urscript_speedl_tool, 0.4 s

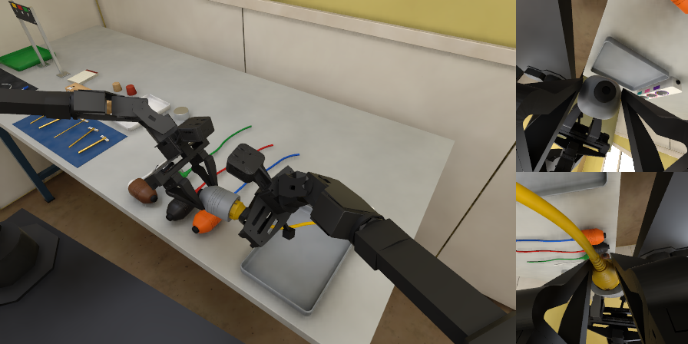R -31 476 374, -54 75 38, -50 7 -86, 23. L -106 465 412, 55 75 -37, 43 12 89, 48. Camera 1480, -1 70 72, 100 2 0

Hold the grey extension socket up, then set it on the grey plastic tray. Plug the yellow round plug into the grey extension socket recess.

speedl(in_tool([-0.007, -0.002, 0.007, 0.01, 0.01, -0.01]), a=5) # right
rq_move(205) # right
speedl(in_tool([0.003, 0.003, 0.000, -0.01, 0.01, 0.01]), a=5) # left
rq_move(110) # left
